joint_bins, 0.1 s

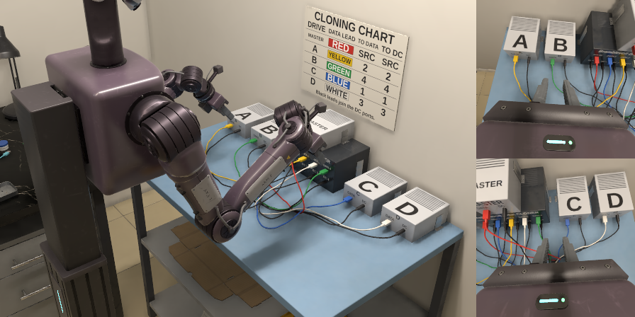R joints 18 -1 -1 107 -56 -91 56, 582 -154 190, 56 0 -83, 0 -100 0, 28. L joints 10 -1 18 114 -64 -81 47, 557 257 179, 63 0 -77, 0 -100 0, 30. Torso joints 792. Base. Camera -398 -1091 995, 51 69 -52, 80 -60 -1

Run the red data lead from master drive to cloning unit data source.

121 130 141 135 120 137 125 71 129 127 129 128 127 127 128 70 127 128 128 128
